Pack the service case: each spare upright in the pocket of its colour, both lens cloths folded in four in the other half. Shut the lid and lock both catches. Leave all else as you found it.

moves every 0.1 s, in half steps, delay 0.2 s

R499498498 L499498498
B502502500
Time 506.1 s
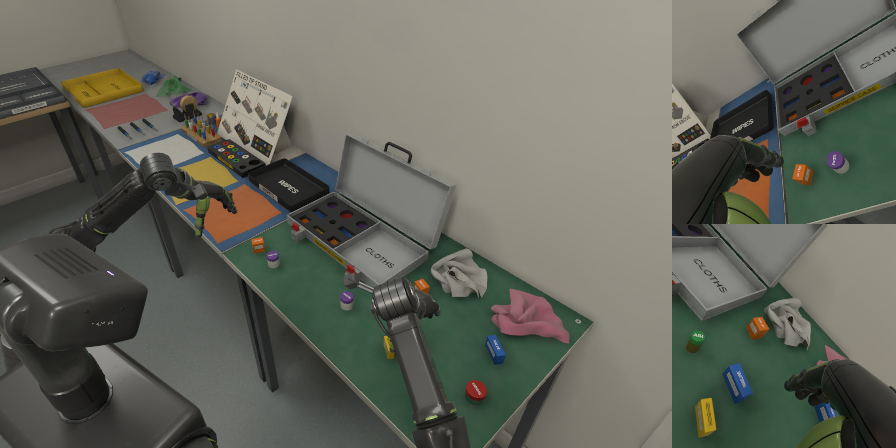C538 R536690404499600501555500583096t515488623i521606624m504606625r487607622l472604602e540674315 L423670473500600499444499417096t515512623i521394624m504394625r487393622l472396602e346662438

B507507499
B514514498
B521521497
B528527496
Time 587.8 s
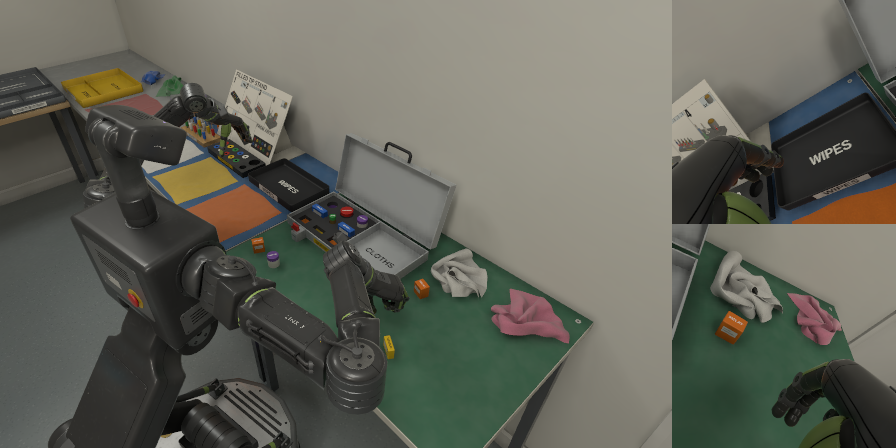C538 R528705429500600500597500522035t515522624i523571625m507572625r490541566l478539560e505648346 L418670573500600499438499421096t515512623i521394624m504394625r487393622l472396602e339663543

R506536476500506500500
R503524487
R500510494
hold
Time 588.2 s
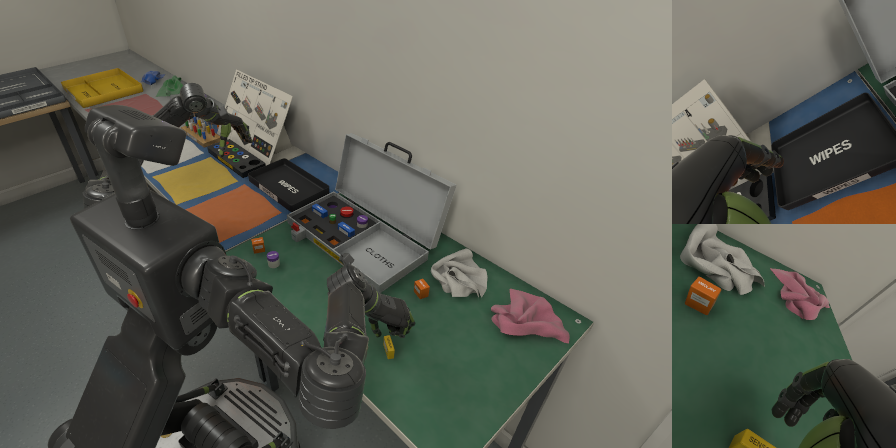C538 R530713419500600501599500517035t515522624i523571625m507572625r490541566l478539560e498643340 L418670572500600499438499421096t515512623i521394624m504394625r487393622l472396602e339663543

hold
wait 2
R499498502
hold
R499498502
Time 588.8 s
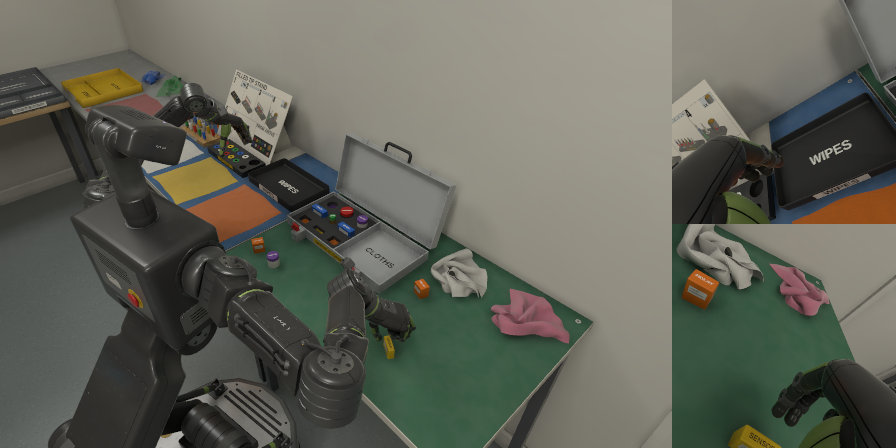C538 R530714418500600501599500517035t515522624i523571625m507572625r490541566l478539560e498643340 L418670573500600499438499421096t515512623i521394624m504394625r487393622l472396602e339663543

hold
hold
hold
R500504500
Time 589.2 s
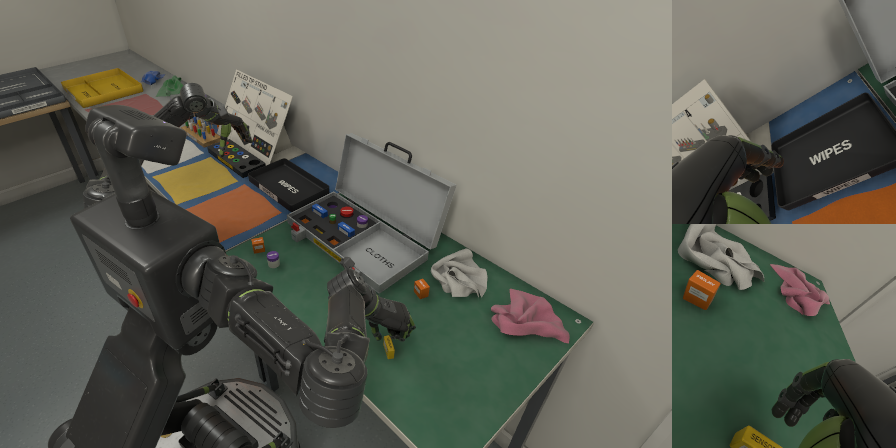C538 R530714418500600501599500517035t515522624i523571625m507572625r490541566l478539560e498643340 L418670573500600499438499421096t515512623i521394624m504394625r487393622l472396602e339663543

R500510500
R502518499498500501500
R502522499
R500526500
R498524499
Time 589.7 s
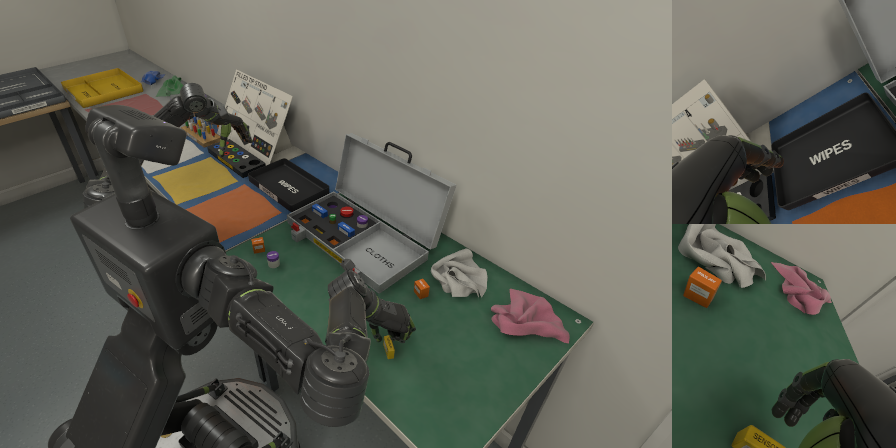C538 R530716418500600500599500517035t515522624i523571625m507572625r490541566l478539560e499644341 L418670573500600499438499421096t515512623i521394624m504394625r487393622l472396602e339663543

R498518499
R500510500
hold
hold
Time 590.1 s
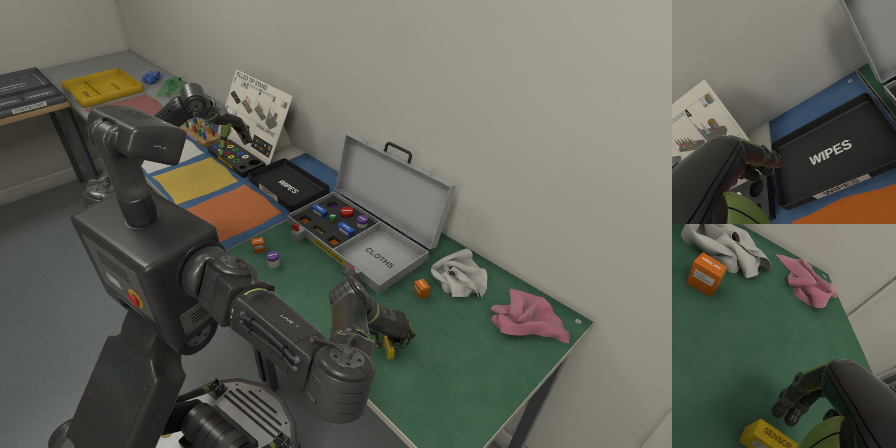C538 R530722418500600500599500517035t515522624i523571625m507572625r490541566l478539560e501645342 L418670573500600499438499421096t515512623i521394624m504394625r487393622l472396602e339663543

hold
Rt500505500i500496500m500495500
hold
Ri500496500m500495500
Rt500504500i500496500m500495500
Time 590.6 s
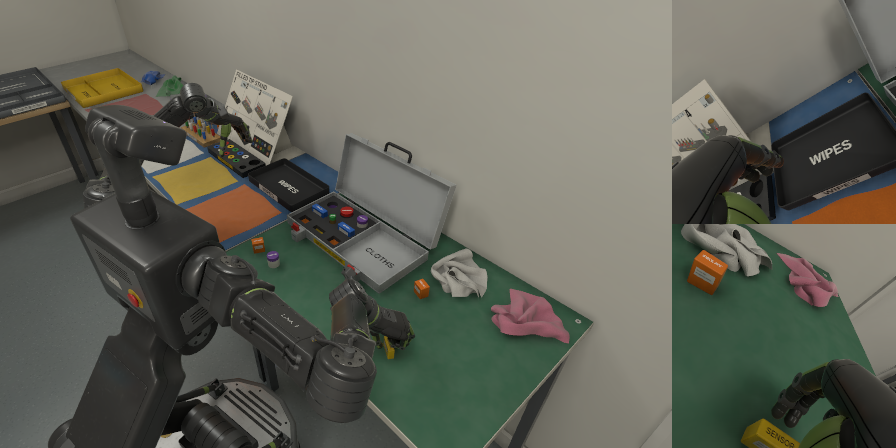C538 R530722418500600500599500517030t515524624i523569625m507569625r490541566l478539560e501645343 L418670573500600499438499421096t515512623i521394624m504394625r487393622l472396602e339663543

Ri500496500m500495500
Rt500503500i500496500m500495500
Rt500504500i500496500m500495500
Ri500496500m500495500
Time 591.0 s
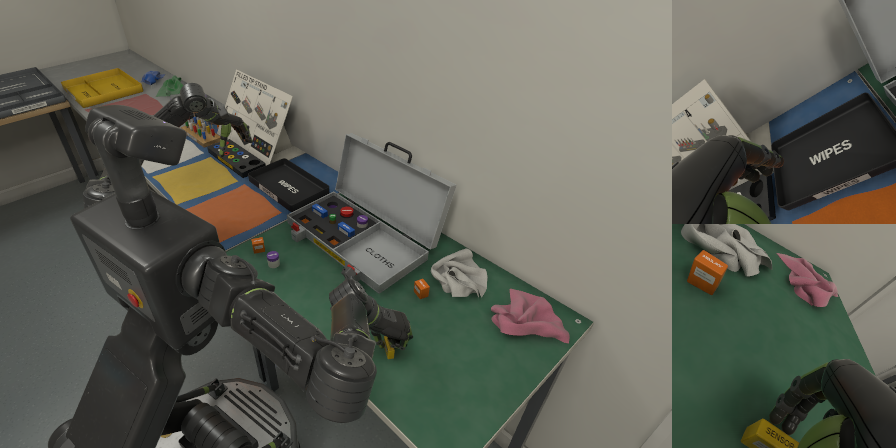C538 R530722418500600500599500517020t515529624i523564625m507563625r490541566l478539560e501645343 L418670573500600499438499421096t515512623i521394624m504394625r487393622l472396602e339663543

Rt500504500i500496500m500494500
Rt500499500i500496500m500500499
Ri500495500
Rt500504499i500500499m499496499
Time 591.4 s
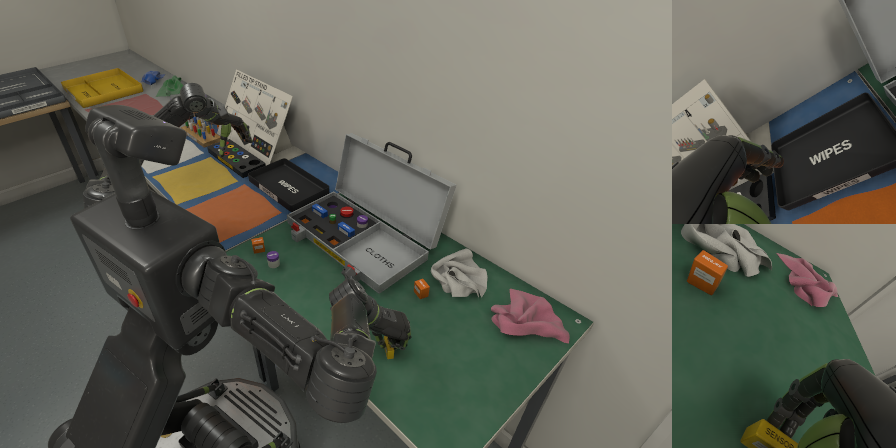C538 R530722418500600500599500517014t515531625i524560625m507559626r490541566l478539560e501645343 L418670573500600499438499421096t515512623i521394624m504394625r487393622l472396602e339663543

Rt501510498i500499499m499494499r500500499l501501498
Rt501514497i499497499m499493498r500500497
Rt501513496i499495498m500493497l501500497
Rr500500497l501500497
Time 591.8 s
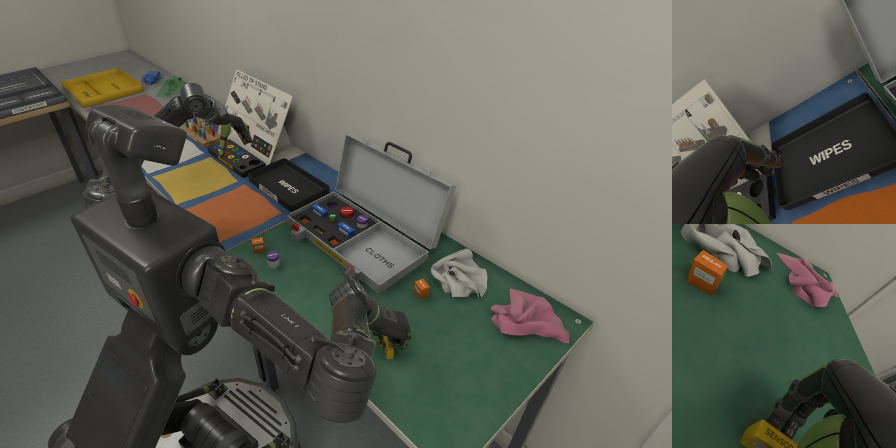C538 R530722418500600500599500517013t515531624i524559625m506558626r490541565l479539559e501645343 L418670573500600499438499421096t515512623i521394624m504394625r487393622l472396602e339663543

Ri499495498r500500497
Rr500500497l500500498
Rt500512497r500500497l500500498
hold
Rr500501497l500501498
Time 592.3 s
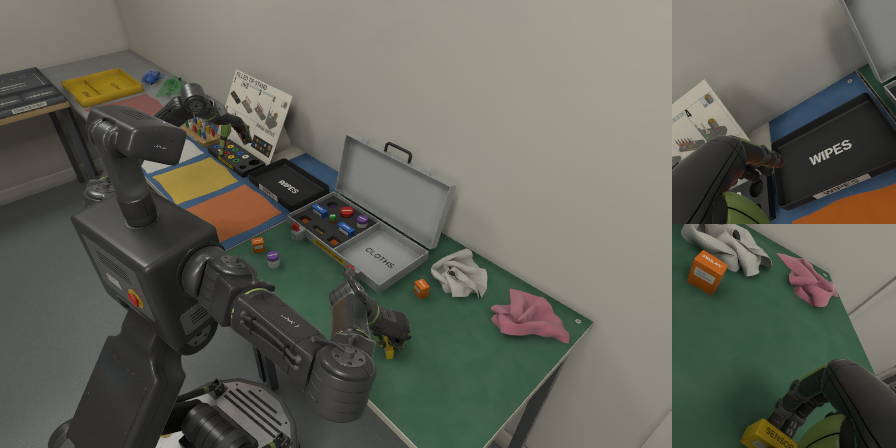C538 R530722418500600500599500517012t516532624i523559625m507558626r490540560l479539555e501645343 L418670573500600499438499421096t515512623i521394624m504394625r487393622l472396602e339663543

hold
hold
Rm499492497r499501499l500501499
hold
hold
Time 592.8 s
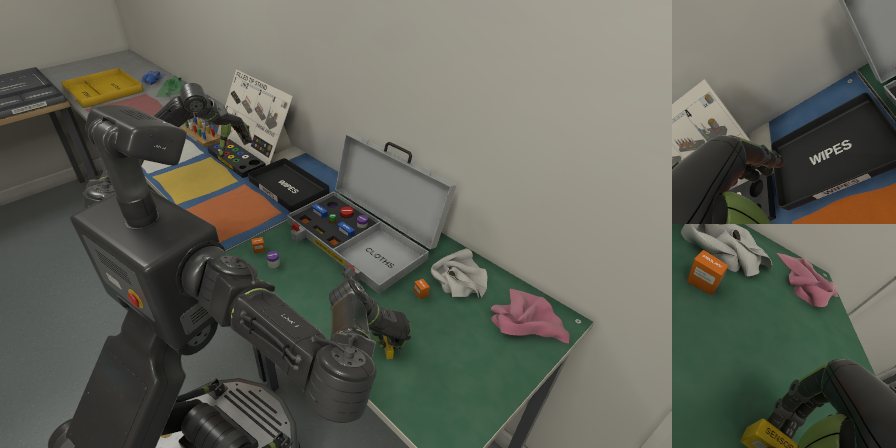C538 R530722418500600500599500517012t515532624i523559625m507558626r490541557l479540552e501645343 L418670573500600499438499421096t515512623i521394624m504394625r487393622l472396602e339663543

R498476501500498500500i499496499r500501499l500501499
R498452501500494500500e478496479
R498428501500492500500e470494473
R495418505500490500500e476490482
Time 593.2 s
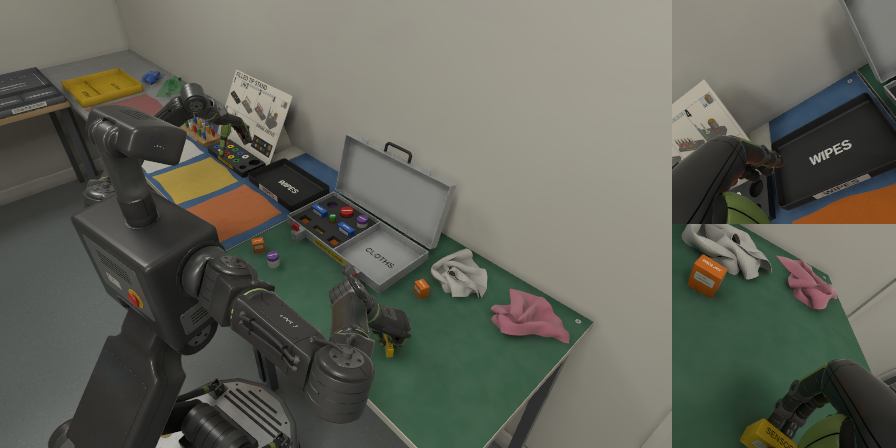C538 R530719419500600500598500518012t515532624i523559625m506557626r490542556l478542551e501644342 L418670573500600499438499421096t515512623i521394624m504394625r487393622l472396602e339663543

R489426526500488500500
R480446549500488500500
R471472574500488500500
R465488591500488500500
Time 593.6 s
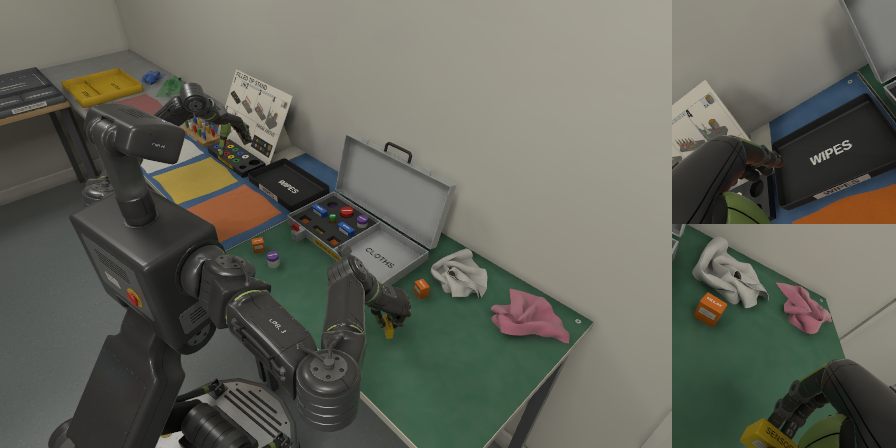C538 R529704422500600500597500525012t515532624i523559625m506557626r490543556l478542551e497643339 L418670572500600499438499421096t515512623i521394624m504394625r487393622l472396602e339662543

R461498598500488500500
R461498600500488500500
R461498600500488500500
R461498598500488500500
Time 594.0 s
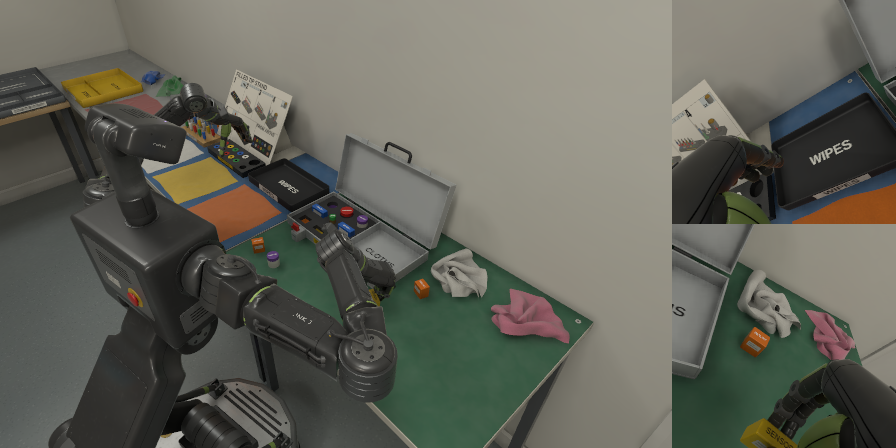C538 R521702441500600500594500534012t516532624i523559625m506557626r490543556l478542551e512651354 L418670573500600499438499421096t515512623i521394624m504394625r487393622l472396602e339662543

R459498599500488500500
R459498599500488500500
R458498597502486499500
R458498597502486499500t499511497m500492496
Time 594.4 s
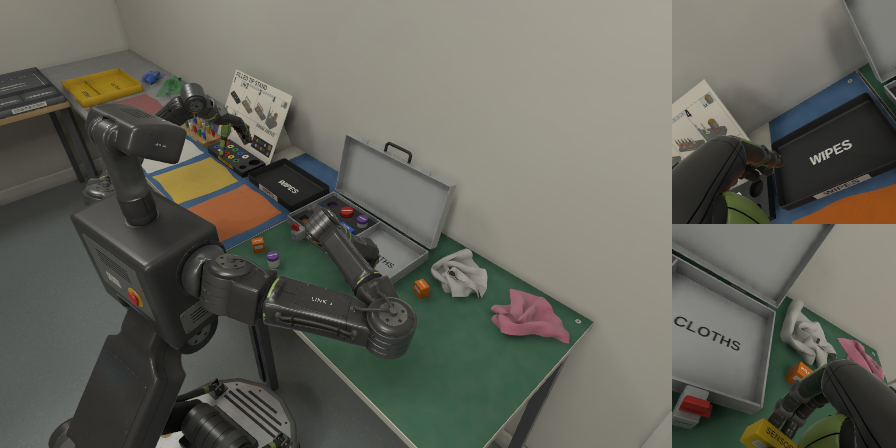C538 R512702463499600499591501542012t516532624i523559625m506557626r490543556l478542551e523661380 L418670573500600499438499421096t515512623i521394624m504394625r487393622l472396602e339662543

R460498596499488498500
R461498598499488498500e495492609
R461498598502488499500e490476600
R460496596502488499500
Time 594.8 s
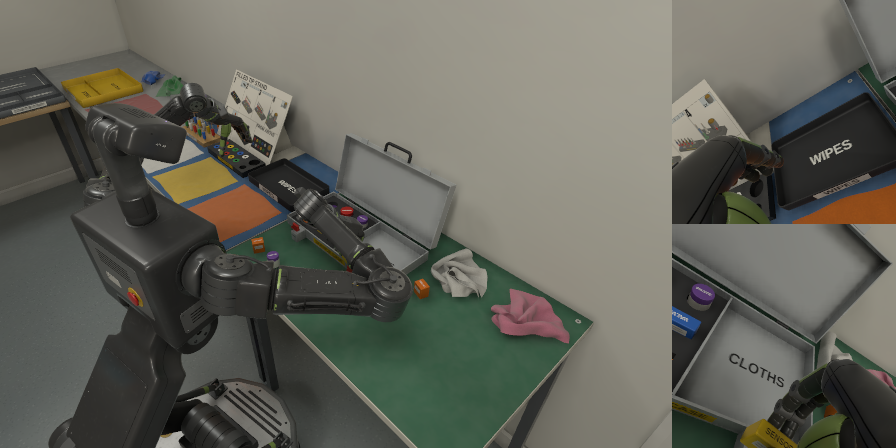C538 R505702481500600499587500549012t515531625i523559625m507557626r490543556l478542551e525666406 L418670573500600499438499421096t515512623i521394624m504394625r487393622l472396602e339662543

R460496596502488499500
R460498596502488499500
R462498596502488499500
R462500596502488501500
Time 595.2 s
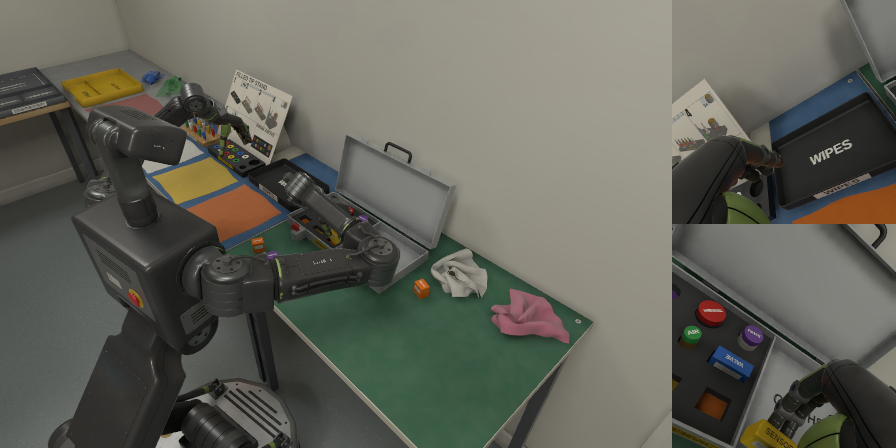C538 R495702505500600499582500558012t515531625i523559625m507557626r490543556l478542551e521663427 L418670573500600499438499421096t515512623i521394624m504394625r487393622l472396602e339663543

R464512587502488501500
R469526575502488499500
R478542554502488499500
R486552533502490499500
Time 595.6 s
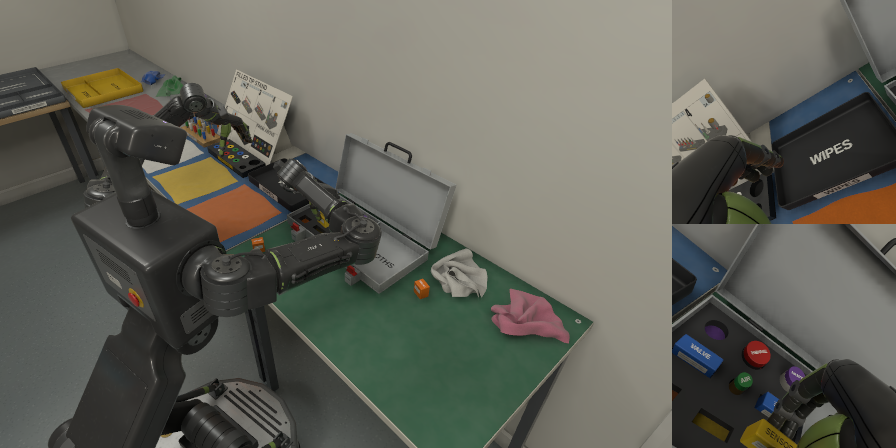C538 R487704525500600499576500565012t515531625i523559625m507557626r490543556l478542551e512663444 L418670573500600499438499421096t515512623i521394624m504394625r487393622l472396602e339663543

R495550518502494499500
R499538511502496499500i500497499m499491495
R497520503
hold
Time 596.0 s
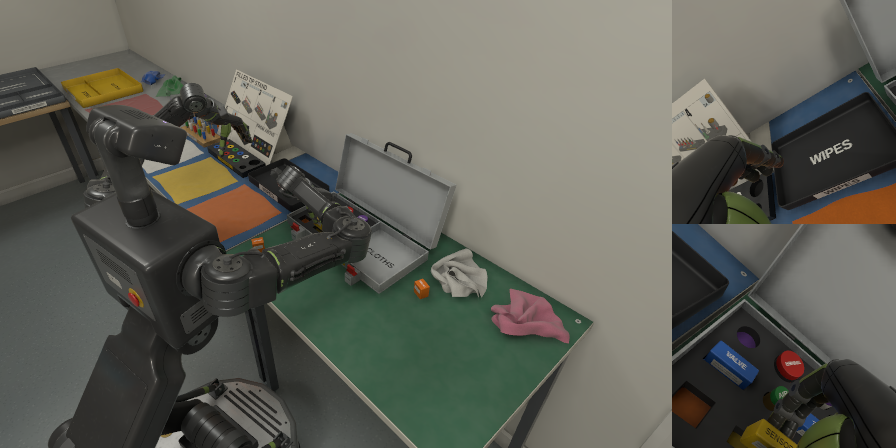C538 R484714533501600499572500569012t515531625i523559625m507557626r490543556l478542551e507667450 L418670573500600499438499421096t515512623i521394624m504394625r487393622l472396602e339663543

hold
hold
R501498498
hold
hold
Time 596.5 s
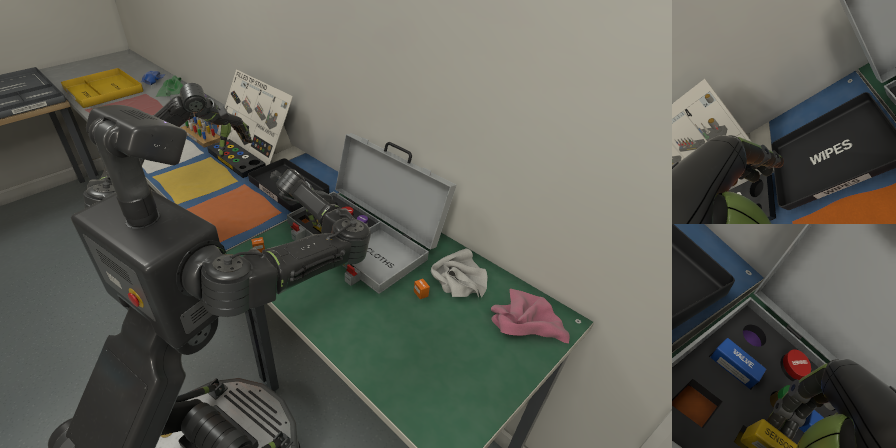C538 R483716533501600500571500570012t515531625i523559625m507557625r490543556l478542551e507668450 L418670573500600499438499421096t515512623i521394624m504394625r487393622l472396602e339663543

R499500498501498502500
R499502498
R501504498500498500500
R501506498
R501508498
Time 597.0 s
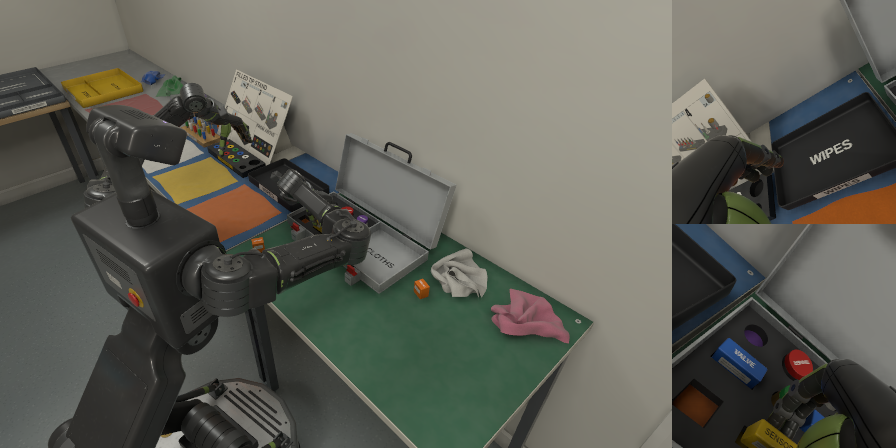C538 R483716534500600500571500571012t515531625i523559625m507557625r490543556l478542551e507668450 L418670573500600499438499421096t515512623i521394624m504394625r487393622l472396602e339663543

R499508498
R499510496
R501508498
R501506498
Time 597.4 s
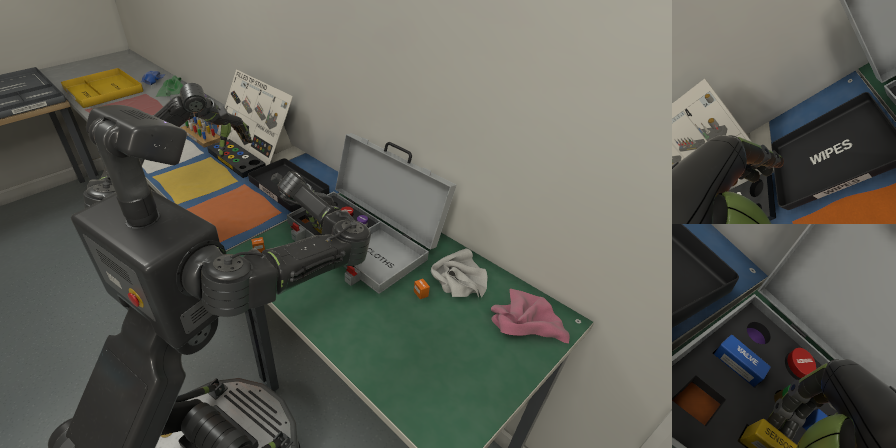C538 R483718534500600500570500571012t515531625i523559625m507557625r490543556l478542551e507669449 L418670573500600499438499421096t515512623i521394624m504394625r487393622l472396602e339663543

R501504498
R499504498
hold
hold
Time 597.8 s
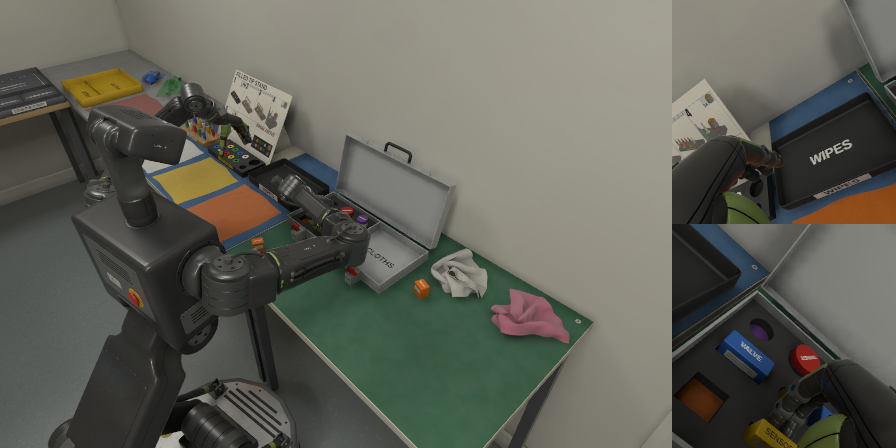C538 R483720534500600500570500571012t516531625i523559625m507557625r490543556l478542551e507670449 L418670573500600499438499421096t515512623i521394624m504394625r487393622l472396602e339663543

hold
hold
R501498496
hold
R503498495
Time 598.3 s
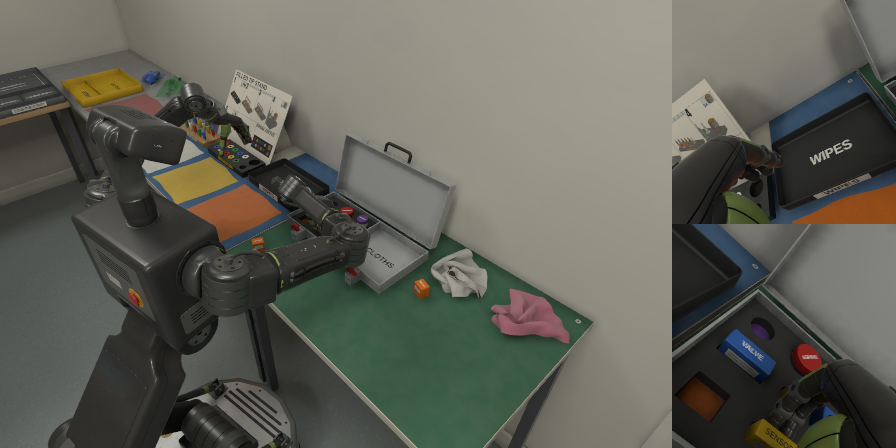C538 R483721534500600500570500571012t515531625i523559625m507557625r490543556l478542551e507670449 L418670573500600499438499421096t515512623i521394624m504394625r487393622l472396602e339663543

hold
R501498496
Rt498512496i500498499
Rt498509497m499494497
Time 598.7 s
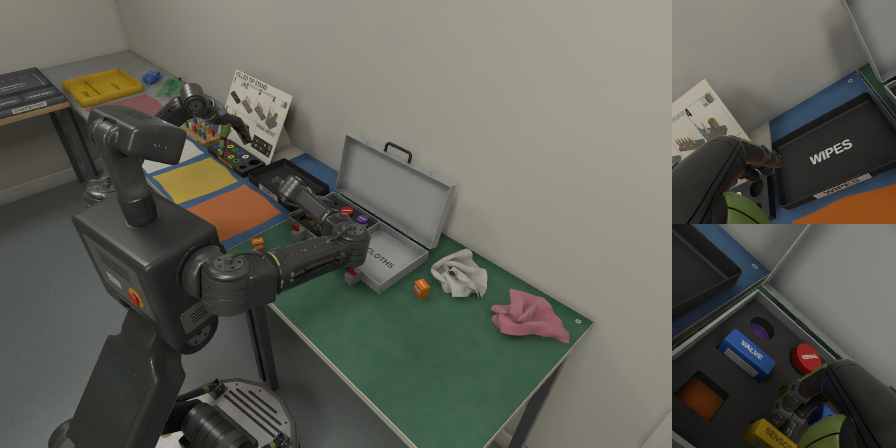C538 R483721533500600500570500571012t516531625i524559625m507557625r490543556l478542551e507670449 L418670573500600499438499421096t515512623i521394624m504394625r487393622l472396602e339663543

Rt499503499i500499500m500498499
Rt500499500i500501500m500501500
Rt500497500i500503500m500503500
Rt500495500i500505500m500505500
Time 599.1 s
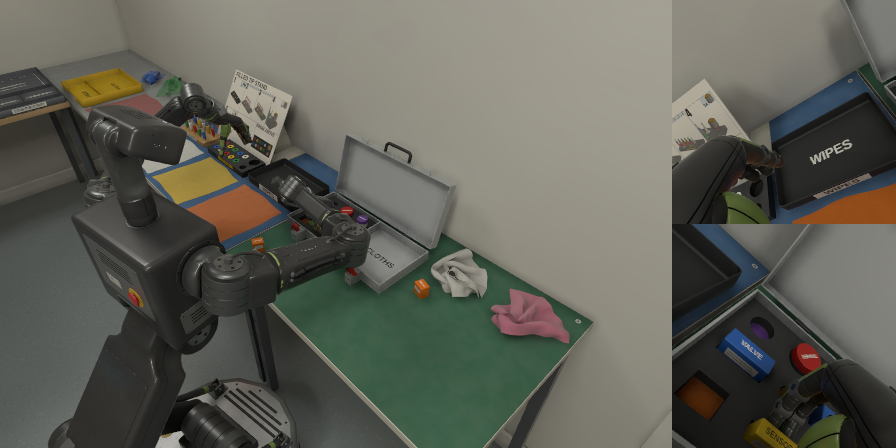C538 R483721533500600500570500571013t516531624i524559625m507558625r490543556l478542551e507670449 L418670573500600499438499421096t515512623i521394624m504394625r487393622l472396602e339663543

Rt499495500i500506500m500508500r500500503l501498502
Rt499499500r500499504l500499503
Rm499503500r500498507l501498505
Rr500499504l500499503
